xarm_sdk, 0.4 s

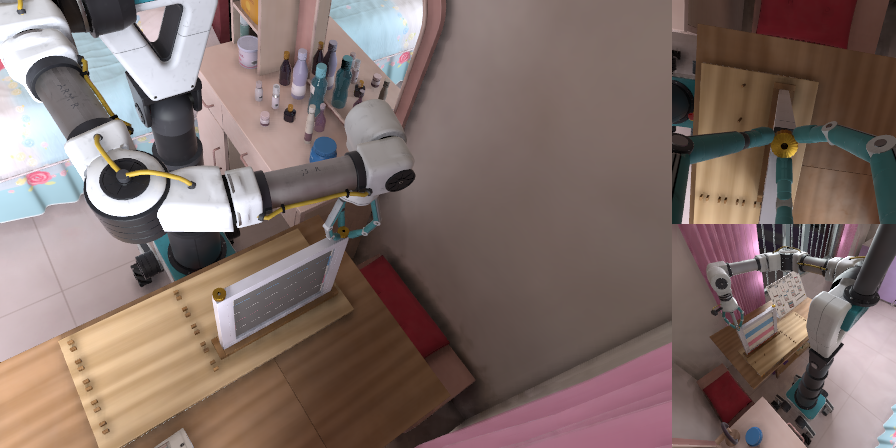R 465 166 315, 1 0 -100, 93 -36 1, 19, tips 0 -16 199, 14 7 199, -14 8 199. Base. Camera 804 -234 1109, -38 41 -83, 56 82 15
arm.set_servo_cartesian([465.1, 166.3, 315.3, 179.6, -0.1, 68.7])
arm.set_gripper_position(95)
arm.move_thumb(0.0, -16.4, 198.9)
arm.move_index(14.2, 7.5, 199.5)
arm.move_middle(-13.7, 8.2, 199.4)
base.move(0.0, 0.0, 0.0)

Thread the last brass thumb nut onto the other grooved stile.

arm.set_servo_cartesian([465.3, 166.4, 314.4, 179.8, -0.1, 19.0])
arm.set_gripper_position(23)
arm.move_thumb(0.0, -11.1, 197.4)
arm.move_index(2.5, 3.0, 195.5)
arm.move_middle(-4.5, 3.9, 196.3)
base.move(-0.1, 0.0, 0.0)
